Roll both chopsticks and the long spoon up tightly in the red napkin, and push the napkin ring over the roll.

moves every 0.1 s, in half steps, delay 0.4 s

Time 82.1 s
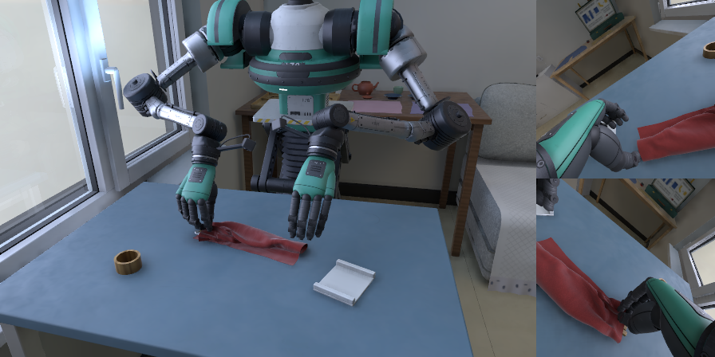C523 R459612451502600507470507405000t516541624i522552626m504549625r488544620l472549609e409552536 L510599428487599505530499595057t515489624i521417625m504417625r487417622l472415610e601567483

R505508519491510504500
R504506511494506502500
hold
hold
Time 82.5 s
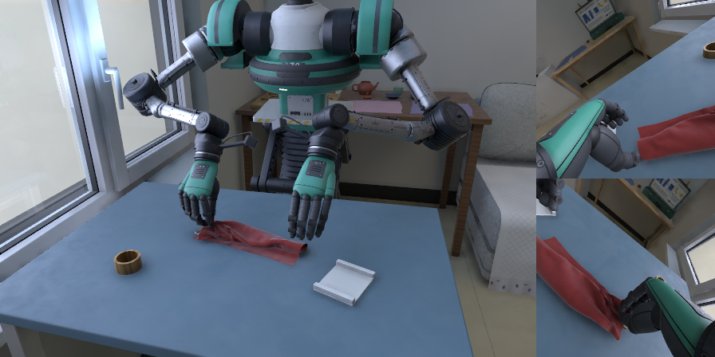C523 R460612455501600504467504406000t516541624i522552626m504549625r488544620l472549609e408553539 L510599428487599505530499595057t515489624i521417625m504417625r487417622l472415610e601567483

hold
hold
hold
hold
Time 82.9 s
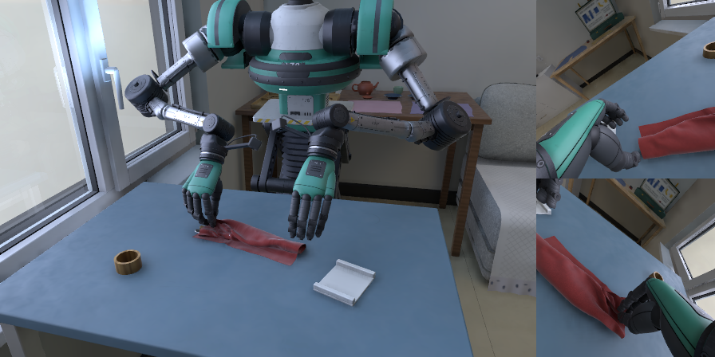C523 R460613457500600500463500407000t516541624i522552626m504549625r488544620l472549609e409554540 L510599428487599505530499595057t515489624i521417625m504417625r487417622l472415610e601567483

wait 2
Rt501516494i498490496m501497498r500502501l500502500
Rt500505497i499498498m500504499r500509501l500505500
Rt499495500i499507500m500510500r500511501l499511501
Rt499491500i500509500m500511500r500515501l500510500
Rt500489501i500508499m500510500r500510500l500508500
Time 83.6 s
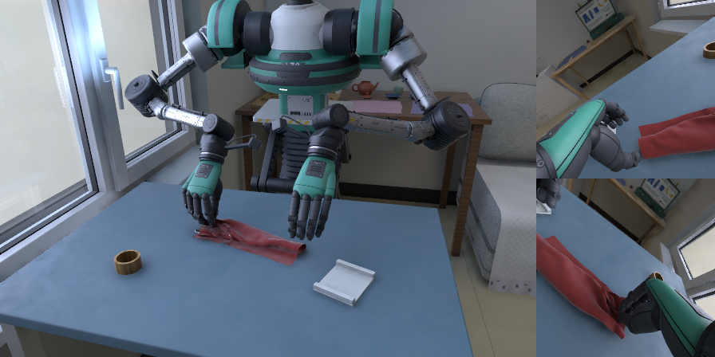C523 R460613456500600500464500407000t516541624i522552626m504549625r488545620l472549609e409554540 L510599428487599505530499595057t515489624i521417625m504417625r487417622l472415610e601567483

Rt500493501i500504500m500505501r500506500l501506499
Rt500498501r500502500
hold
R498486501t500501500m500499500
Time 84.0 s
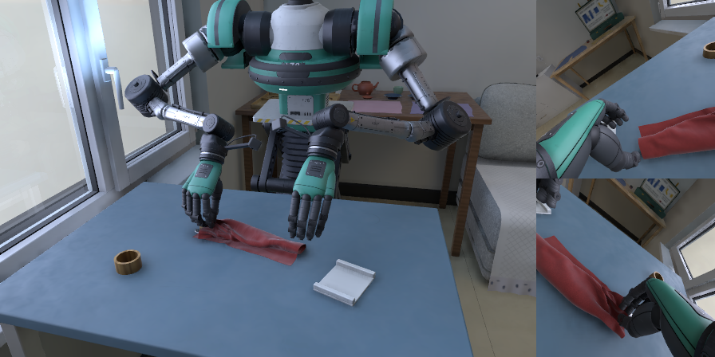C523 R460613456500600500464500407010t515534624i521560626m504560625r488560621l472560609e409554540 L510599428487599505530499595057t515489624i521417625m504417625r487417622l472415610e601567483

R498466501i500499500
R492458495499500496500t500497500i500503500m500502500r500503500l500503500
R480462486497500493500t500499500i500501500m500500499r500501500l500501500
R459472475496498489500t500495500i500505500m500505500r500505500l500505500 L494500502t500501500i500498500m500498500r500498500l500498500
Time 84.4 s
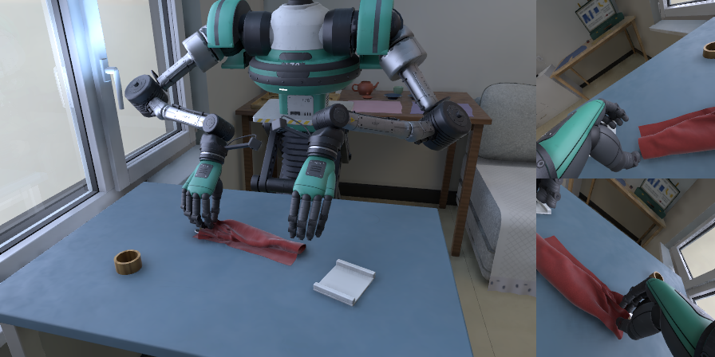C523 R460612457500600500464500407014t515532625i521561626m504562626r488561621l472564609e408554540 L510599428487599505530499595057t515489624i521417625m504417625r487417622l472415610e601567483

R437480462494496483500t500494500i500506500m500506500r500506500l500505500 L488500507t500500499i500499500m500499500r500499500l500499500
R425486453492496478500t500495500i500505500m500505500r500505500e474462527 L473498519499500496500t500505500i500494500m500494500r500494500l501497500
R422486450492498478500t500496500i500504500m500504500r500504500l500504500e480464520 L456498530497500493500t500501500i500499500m500499500r500499500l500497499e462508489
R422486452492498478500t500497500i500503500m500503500r500503500l500503500 L443498536497500493500t500506500i500495500m500495500r500495500l500495499e448510487
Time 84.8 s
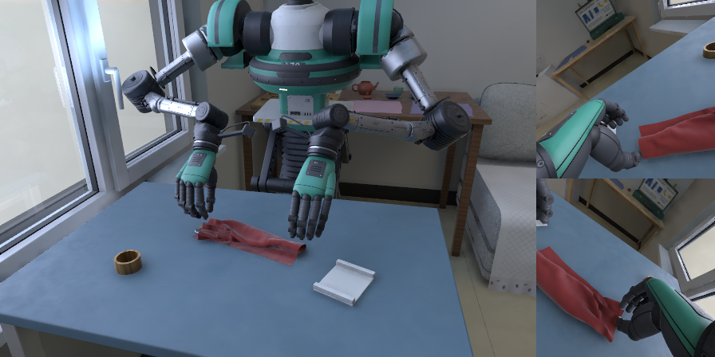C523 R456604453505600498464500407017t515530625i521563626m504563625r488563621l472566609e405550542 L510599428487599505530499595057t515490624i521417625m504417625r487417622l472414610e601567483

R422486452492496478500t500496500i500504500m500504500r500504500l500503500 L441498537497500493500i500498500m500498500r500499500l500497499
R422488452492498478500t500496500m500504500r500504500l500504500 L442498539497500493500t500506500i500494500m500494500r500494500l500496499
R422486452490498478500t500496500i500504500m500504500r500504500 L442498539496500491500t500506500i500495500r500496500l500497499
R422486452490498478500t500496500i500503500m500504500r500503500l500504500 L442498539498500490500i500495500m500495500r500495500l500497499
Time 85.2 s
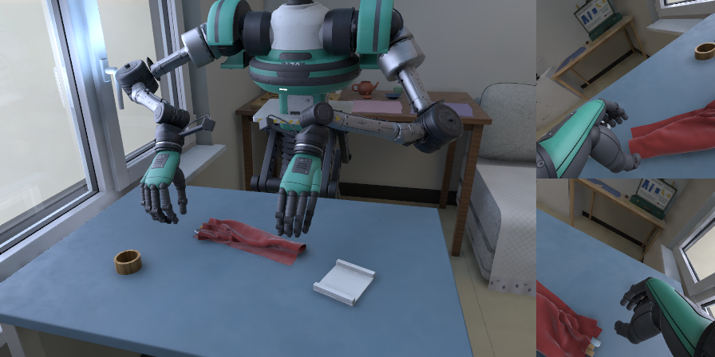C523 R440601443521598493467501406029t515525625i521569626m504569625r488570621l472572609e401543546 L502599433491600503530500595064t515492624i521414626m504414625r487413622l472410609e593569481

R424488452492498478500t500492500i500508500m500508500r500508500l501506500 L441498537497500493500t500508500i500492500m500492500r500492500l500494497
R444490464494498483500t501487500i500512500m500512500r500512500l500513500 L457498527498502494500t500508500i500492500m500491500r500491500l500493497
Rt501483500i500516500m500516500r500516500l500516499
R497498499t500482500i500518500m500517500r500517500l500516496 L499500503500500500500
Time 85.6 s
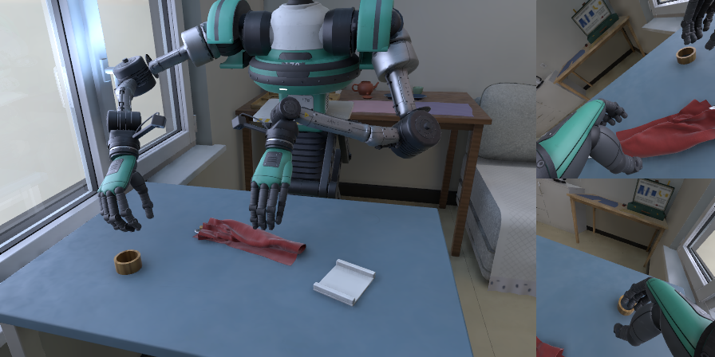C523 R424598432538592488469500405039t514520625i521574626m504574625r488574622l472576609e400541545 L489599442498600501529499596077t515500624i521407626m504408625r487408622l472406607e580571480

Rt500484500i500514500m500516500r500516500l500513495
Ri500510499
R500502500t500495499l500503499
Rl500501500
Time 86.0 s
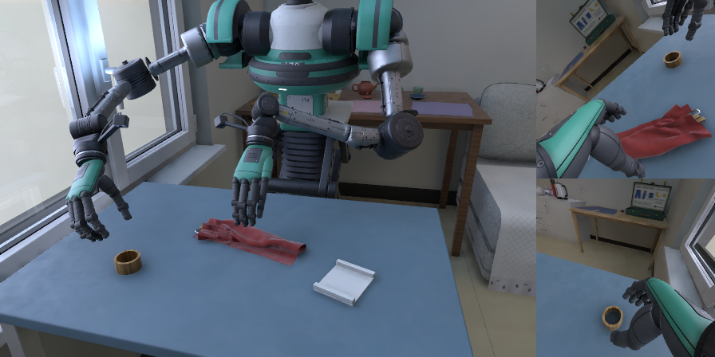C523 R417597428545588486470500405073t515503625i521591626m504591626r488591622l472593608e401542542 L484599445501600500530500595093t515508624i521399626m504399625r487399622l472400605e574572480

Ri500501500 L498498501
hold
hold
hold
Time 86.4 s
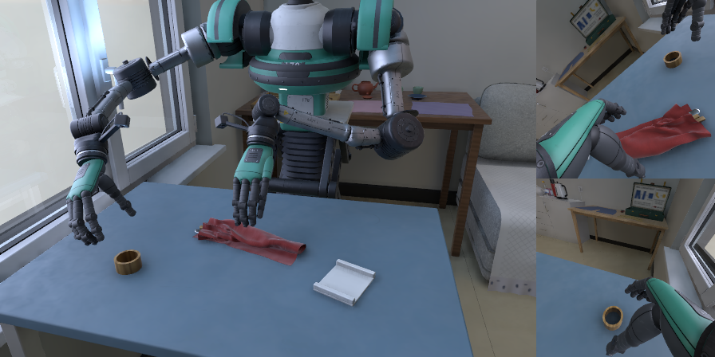C523 R417597428545588486470500405093t515493624i521601625m504601626r487601622l472601604e401542542 L484599445500600500530500595093t515508624i521399626m504399625r487399622l472400605e574572480

hold
Rt500499500i501502500m501501500r500491501l500499501
Rt500497500i502503500m502503500r500467493l502478505
Rt500496499i502504499m502505500r502442468l506449493
Rr503449451l507442466
Rr502474453l503464453
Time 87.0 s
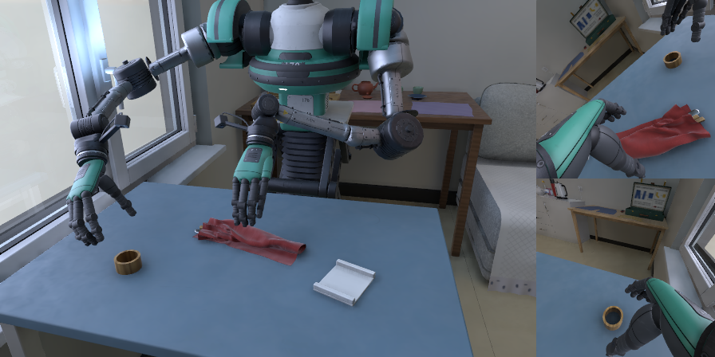C523 R417597428545588486470500405094t515492624i521602625m504601626r487600622l472599605e401542542 L483599445500600500530500595093t515508624i521399626m504399625r487399622l472400605e573572480

Rr501495473l502489462
Rm501501500l500500486
Rl501500498
Rr500500499l500500498
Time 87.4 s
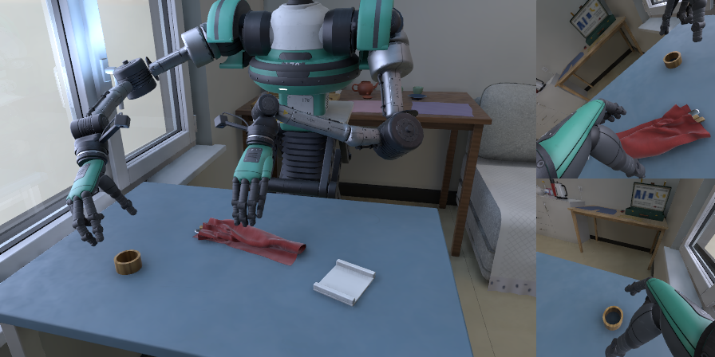C523 R417597428545588486470500405096t515489623i523604625m506606626r490540577l479538577e401542542 L483599445500600500530500595093t515508624i521399626m504399625r487399622l472400605e573572480

Rl500501497
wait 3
Li500499500
Lt500501500i501498500m501499500r500512500l500503501
Lt500503499i502497499m502497500r501537492l502525505
Lt500504499i502497499m502495500r502559464l506553491
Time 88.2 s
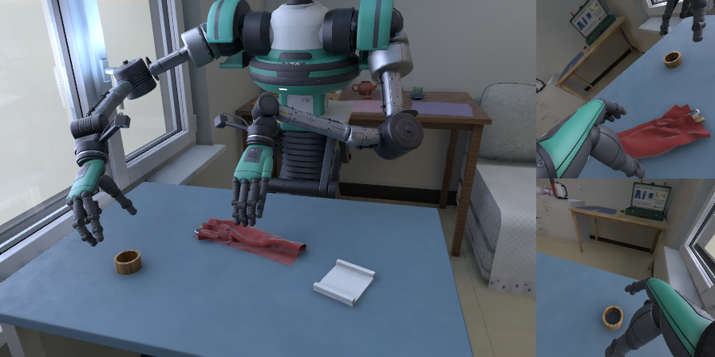C523 R417597428545588486470500405096t515488623i523604625m507606626r490540566l478539560e401542542 L483599445500600500530500595093t515508624i521399626m504399625r487399622l472400605e573572480

Li502496499m502496500r503548449l507557463
Lr502524457l504535453
Lr501503477l500508466
Ll499498485
Lr500499496
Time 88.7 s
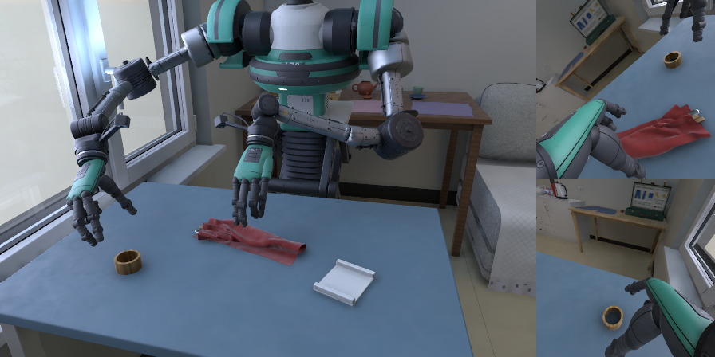C523 R417597428545588486470500405096t515488623i523604625m507606626r490540566l478539560e401542542 L483599445500600500530500595096t515511623i523398626m505395625r489449602l476441606e573572480

Ll501500497
hold
hold
hold
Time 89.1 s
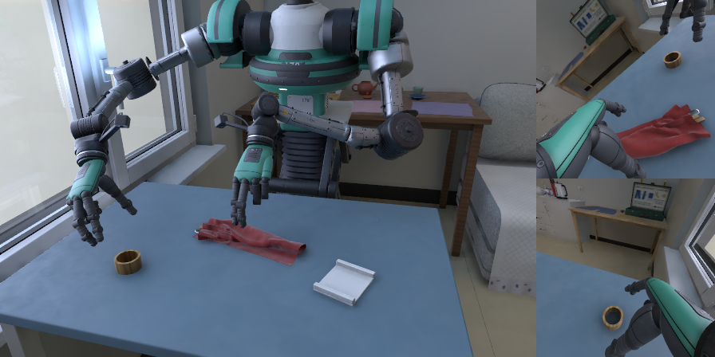C523 R417597428545588486470500405096t515488623i523604625m507606626r490540566l478539560e401542542 L483599445500600500530500595096t515512623i524394624m506394625r490460568l478461562e573572480

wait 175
R499506498t500502501i500499501m500497500 L488504507500502500500t500499500i500503501m500501500
R500512496t500505501i500497500 L473510514500506500500t500497501i500504501
R500516494i500496500m500495499 L466512517500506500500t500492502i500506502m500504500r500500498l500500498e478498498
R498516494t500506501i501495500m500496500 L467510515500506500500t500493501i500505500m500504500r500500499l500500499
R500518494t500505501m500496500 L467510515500506500500i500504500m500505500r500500501
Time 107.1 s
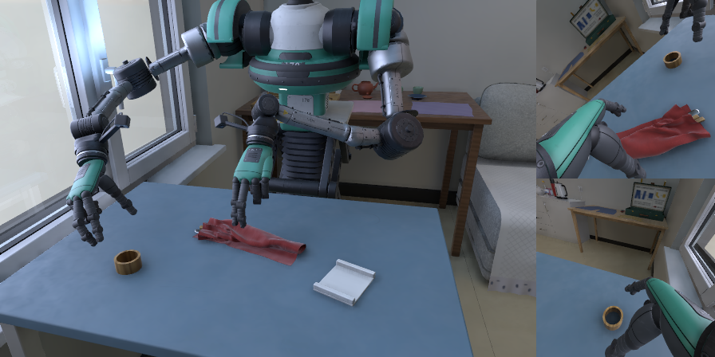C523 R417597427544588486470500405096t515488623i523604625m507606626r490540566l478539560e402542541 L482599446500600500531500595096t515512623i524395624m506394625r490460566l479461560e573572481

R499520492i500495500m500495500 L468510516500506500500t500497500m500505500r500500501l500500501
R502520493i500496500m500495500 L468512516500506500500t500497500i500503500m500505500
R504520494i500496500m500495500 L468512516500506500500t500496500i500504500m500505500
R504520494m500496500 L470514516500506500500i500504500m500505500
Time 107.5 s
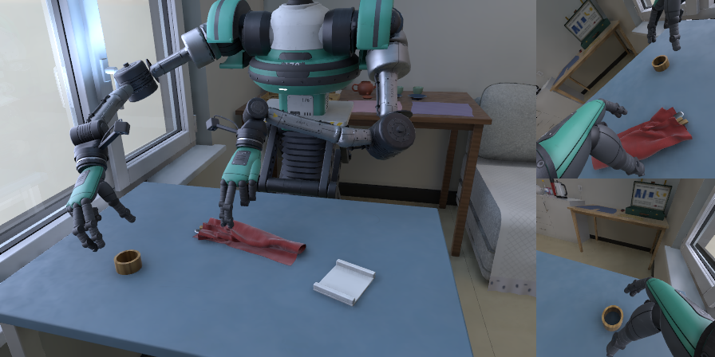C523 R416601426545588486470500405090t515495624i524598625m507601625r490540566l478539560e403544540 L475602449501600501535499594088t515504625i524402626m506399625r490460565l479461559e567572481

R509520495t500497499m500499500 L473516512501506502500t500497500i500504500m500505500
R513524495t500502500i500496500m500497500r500500499l501500499 L482524509t500497500i500501500m500502500
R515530494t500499499i500499500m500499500l501500500 L489532506500502500500t500491501i500504501m500504500r500500498l501500498
R518532496t500503500 L497540503t500499500i500501500m500501500r499500500l501500500
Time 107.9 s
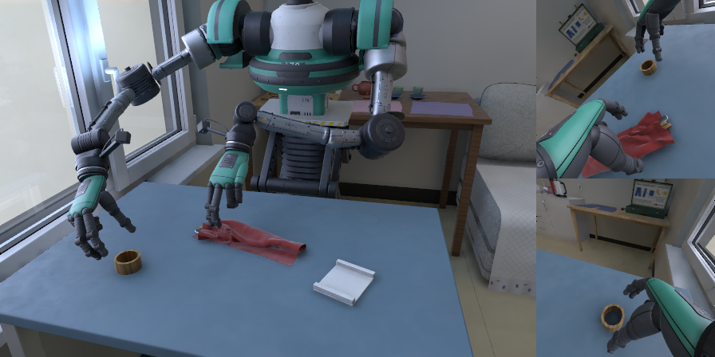C523 R417606425545588486470500405081t515497626i524593625m506595625r490540566l478539560e405546537 L468605453501600501539499592079t515500625i524406626m506405625r490460566l478461560e562572482

R516530496t500502499i500502500 L500540500t500494500i500504500m500504500r500500499l500500499
R511518496t500502500i500501500 L502526499t500504499i500498499m500499500r500500501l500500501
R504504499t500507501i500497501m500496500r500500499l500500499 Li500499500m500499500
Rt500502500i500501500m499500500r500500501l500499500 Li500498500
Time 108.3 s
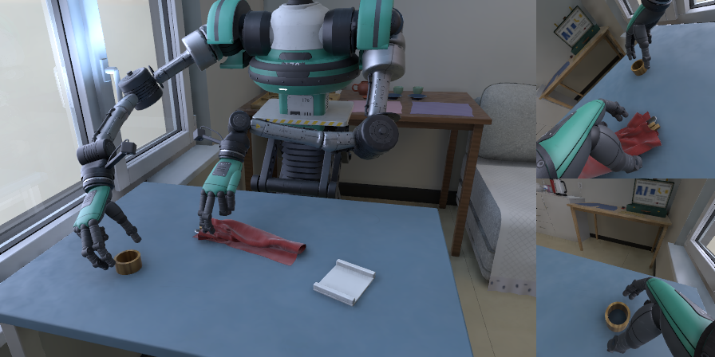C523 R420612423545588486470500405080t515497625i524591625m506593625r490540566l479539560e407549536 L465611454501600501541499591070t515494625i524409626m506409625r490460565l479461559e560573484

Ri500501500m500501500l500499500
Rm500502500r500500501l500500501
hold
Rt500504500i500495500m500495500
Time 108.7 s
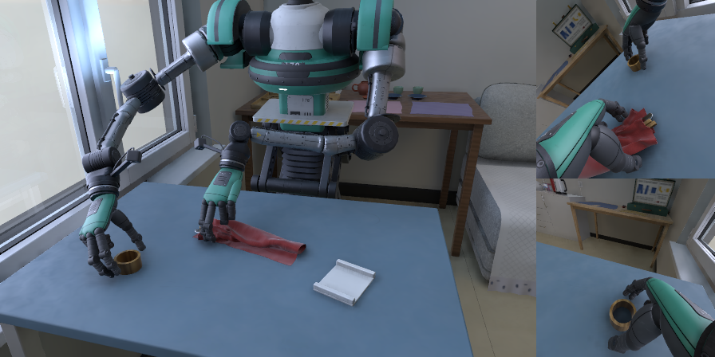C523 R421614423545588486470500405074t515502625i524591626m506591625r490540566l479539559e408550535 L465615454501600501541499591074t515497624i524408626m506408625r490460566l479461560e561574485

hold
Rt500505500i500495500m500495500
Rt500504500i500495500m500495500
Rt500504500i500495500m500495500
Rt500504500i500495500m500495500
Rt500504500i500495500m500495500
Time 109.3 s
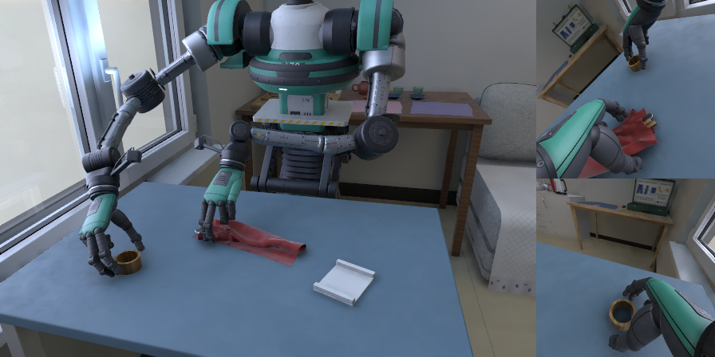C523 R421614423545588486470500405069t515504625i524588625m506589625r490540566l479539560e408550535 L465615454501600501541499591074t515498624i524408626m506408625r490460566l479461560e561574485

Rt500504500i500495500m500495500
Rt500504500i500495500m500495500
Rt500504500i500495500m500495500
Rt500504500i500495500m500495500
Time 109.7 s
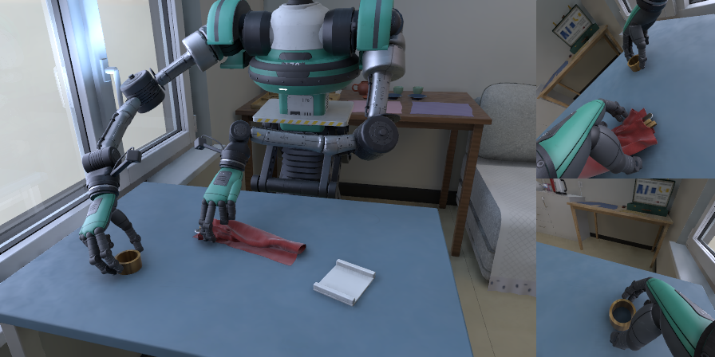C523 R421614423545588486470500405059t515509625i524583625m506583625r490540566l479539560e408550535 L465615454501600501541499591074t515498624i524408626m506408625r490460566l479461560e561574485

Rt500504500i500495500m500495500
Rt500502500i500499500m500499500l500500499
Rt500510499i499497499m500497499r500500498l500500498
Rt501517498i499494499m500494498r500500497l501500497
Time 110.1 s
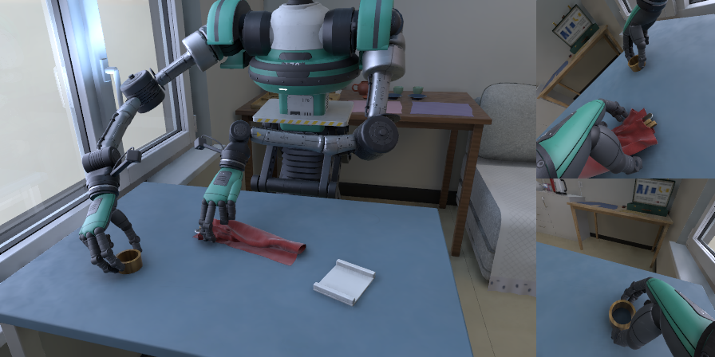C523 R421614423545588486470500405049t515513625i524577625m506577625r490540566l479539560e408550535 L465615454501600501541499591074t515498624i524408626m506408625r490460566l479461560e561574485

Rt501519497i499492498m500492497r500500497
Rt501519497i499490499m500490498r500500497l501501497
Rr500500497
Rr500500497l501500498
Ri499490498r500500497l500500498
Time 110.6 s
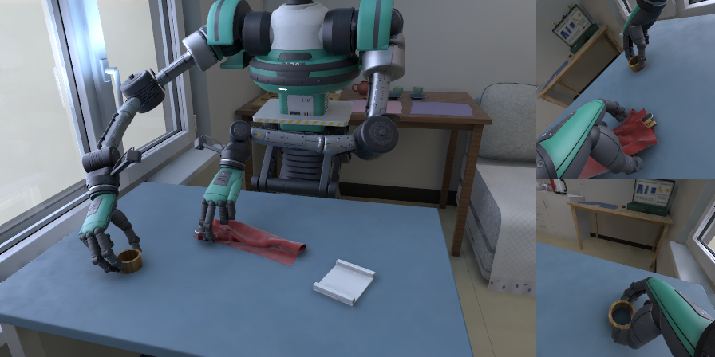C523 R421614423545588486470500405046t515515624i524576625m506576625r490540564l479539558e408550535 L465615454501600501541499591074t515498624i524408626m506408625r490460566l479461560e561574485

hold
Rr500501497l500500498 L501502502
L501504502
Rr500501498l500501498 L500504500
L500504500
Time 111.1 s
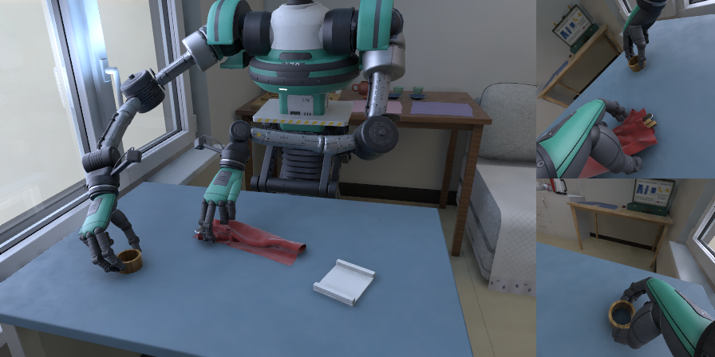C523 R421614423545588486470500405045t515515624i524575625m506575626r490540560l479540554e408550535 L465615454501600501541499591074t515498624i524408626m506408625r490460566l479461560e561574485

L500504500
Rr500501499l500501499
L500500500
hold
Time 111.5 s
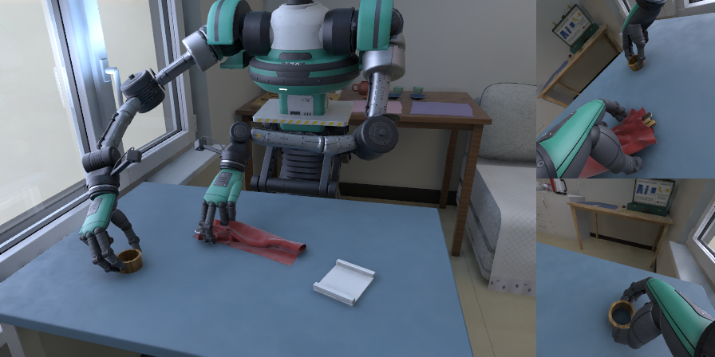C523 R421614423545588486470500405045t515515625i524575625m506575626r490541557l478541552e408550535 L465616454501600501541499591074t515498624i524408626m506408625r490460566l479461560e561574485

Rm500491497r499501499
Lt500494500i500504500m500506500
Lt500488500i500510500m500511500
Lt500487500i500510500m500512500
Lt500488500i500511500m500512500
Lt500490500i500511500m500512500
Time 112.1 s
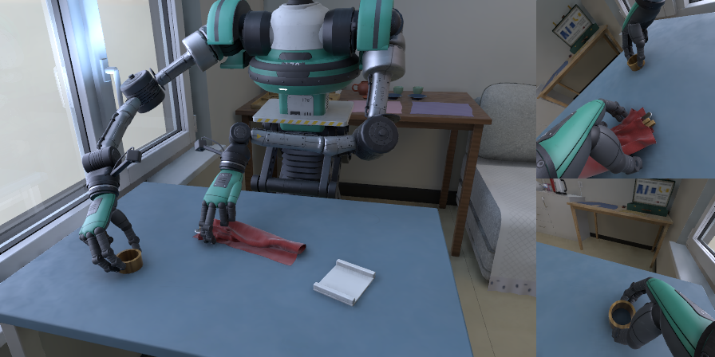C523 R421614423545588486470500405045t515515625i524575625m506575625r490542556l478542551e408550535 L465616454501600501541499591074t515498624i524409626m506409625r490460566l479461560e561574485

L501502502t500491500i500512500m500512500
Lt500492500i500511500m500505500
L500504500500500500500t500498500i500507500m500504500
Lt500497500i500505500
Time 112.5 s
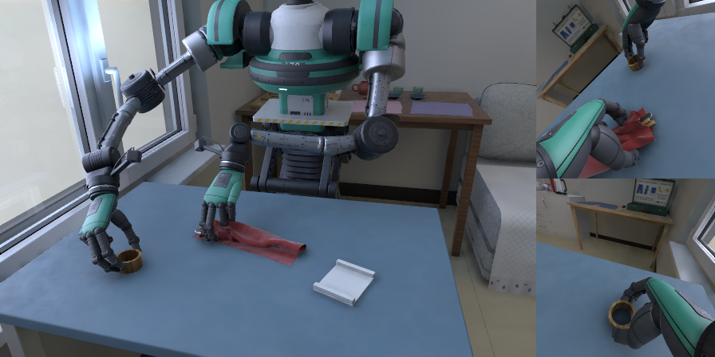C523 R421614423545588486470500405045t515515625i524575625m506575625r490542556l478542551e408550535 L465616454501600501541499591047t515483624i524420626m506422625r490460566l479461560e561574485

Li500503499
Lt501493499i499506499m500504499r500500498l500500499
Lt501488497i499509498m500507498r500500497l501500497
L503502501
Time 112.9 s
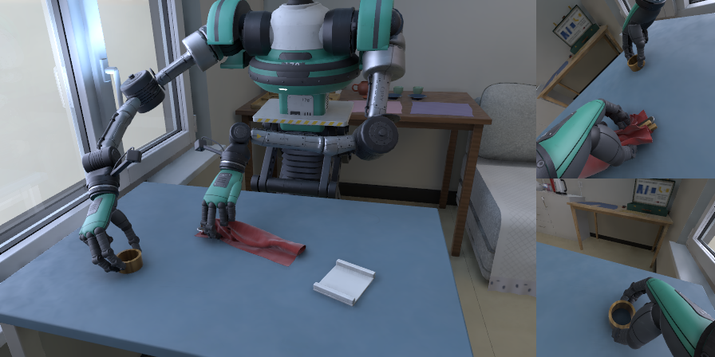C523 R421614423545588486470500405045t515515625i524575625m506575625r490542556l478542551e408550535 L465616454500600500541500591031t515476624i524430626m506431625r490460566l479461560e561574485

Lt500493499r500500497
Lt500497499i500503499m500503499r500500497l501500497
Lt500498500i500502500
R500500500 Lt500499500m500502500r500499497
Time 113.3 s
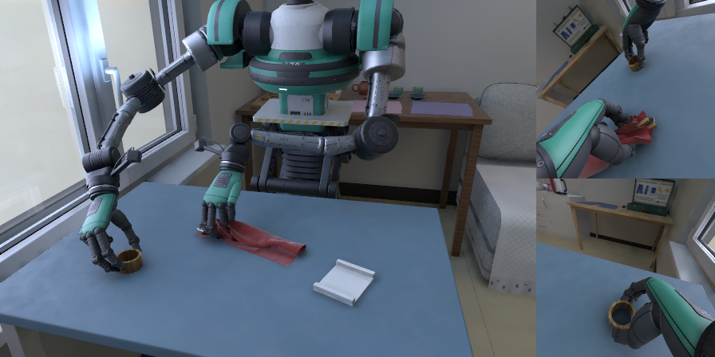C523 R421614423545588486470500405045t515515625i524575625m506575625r490542556l478542551e408550535 L465616454500600500541500591020t515470623i523435625m506434625r490460564l479461558e561574485

Lt500499500i500501500r500499499l500499499
Lt500499500r500499500l500499501
Lr500499502
Lt500499500m500501500r500500502l500500502
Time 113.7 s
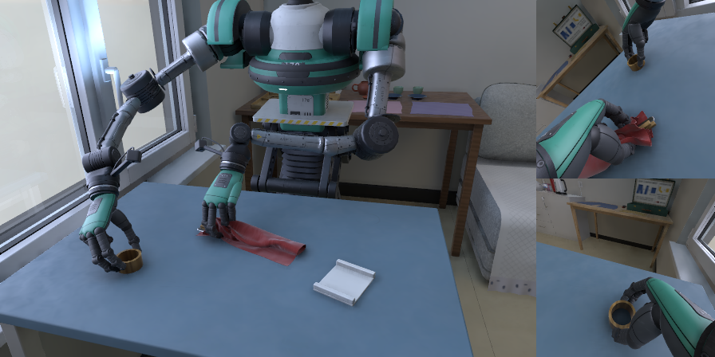C523 R421614423545588486470500405045t515515625i524575625m506575625r490542556l478542551e408550535 L465616454500600500541499591021t515471624i524436625m506435625r490460561l479461555e561574485

Lt500496500i500502500m500502500r500500502
Lt501492498i499504499m500504499
Lt501487497i499506499m500507498r499499498l500500498
Li499507499
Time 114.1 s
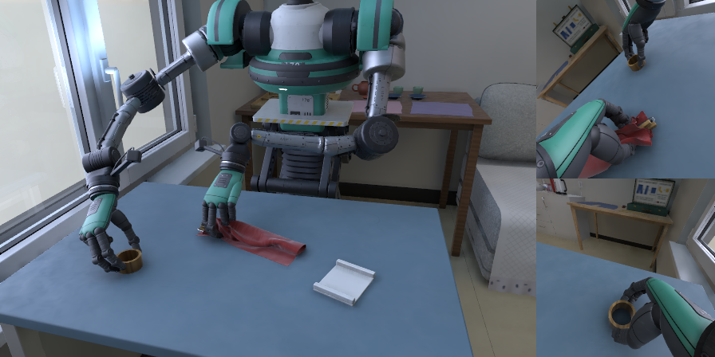C523 R421614423545588486470500405045t515515625i524575625m506575625r490542556l478542551e408550535 L465616454500600500541499591022t515472624i524436625m506436625r490459561l479460555e561574485

Lt501488497r500500497
Lr500499497l500499498
Lt501493498i500505498m499504499l500499498
Lr500499497l500499498
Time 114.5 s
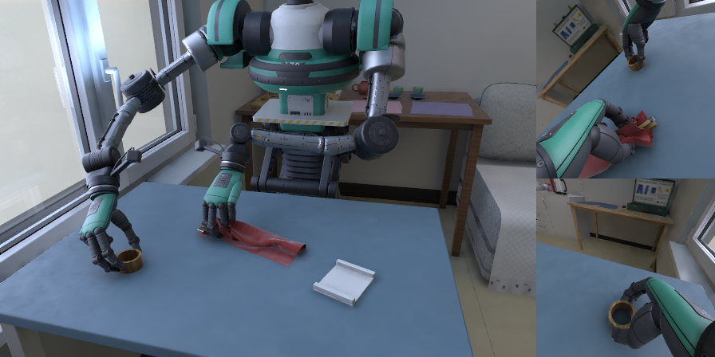C523 R421614423545588486470500405045t515515625i524575625m506575625r490542556l478542551e408550535 L465616454500600500541499591019t515471624i523437625m507437625r490459561l479460555e561574485

Ll500499498
Li499504499r500499498
Lt500494498
hold
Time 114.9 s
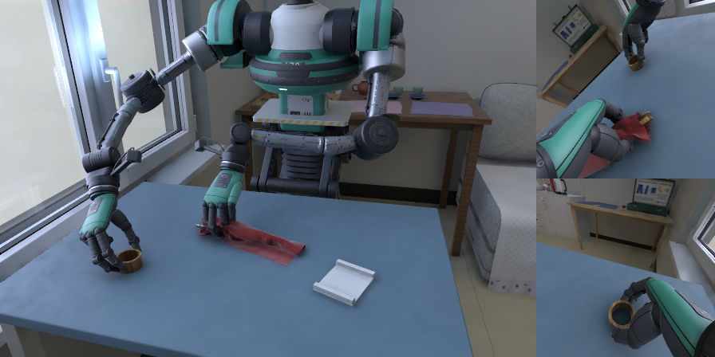C523 R421614423545588486470500405045t515515625i524575625m506575625r490542556l478542551e408550535 L465616454500600500541499591006t516463622i523441624m506441624r490458558l478459553e561574485

Lm500504499
hold
hold
Lt500494499i499505499
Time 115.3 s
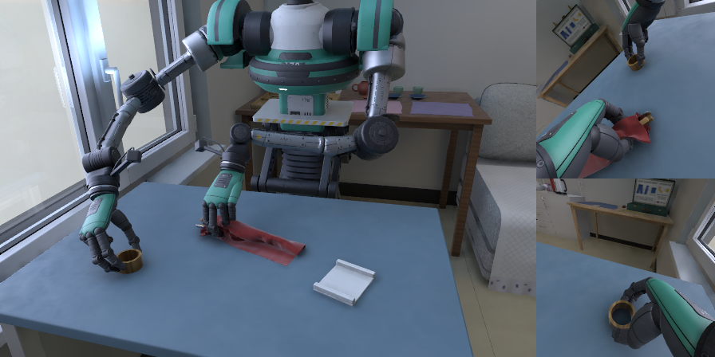C523 R421614423545588486470500405045t515515625i524575625m506575625r490542556l478542551e408550535 L465616454500600500541499591006t516463622i523442624m506442624r490457556l478458551e561574485

hold
hold
Lt501492498m500505499
Li500505498
